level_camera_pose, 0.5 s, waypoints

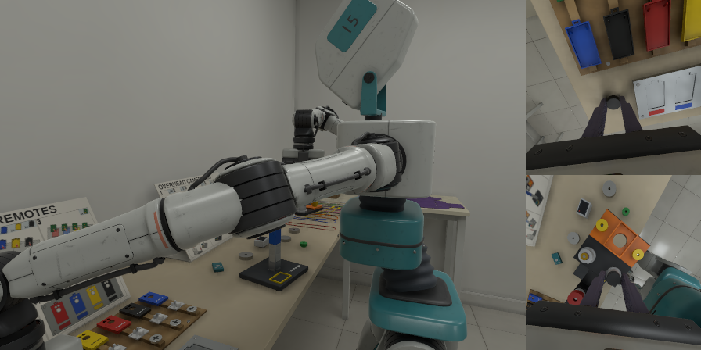R 124 203 978, -3 100 -3, 99 2 -11, 39. L -247 412 295, 18 98 -10, 50 0 87, 30. Base. Camera 429, 0 12 99, 100 0 0
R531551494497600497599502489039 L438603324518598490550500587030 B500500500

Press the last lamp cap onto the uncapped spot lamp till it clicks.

R531544498498600497599502488072 L438593331519598490549500587000
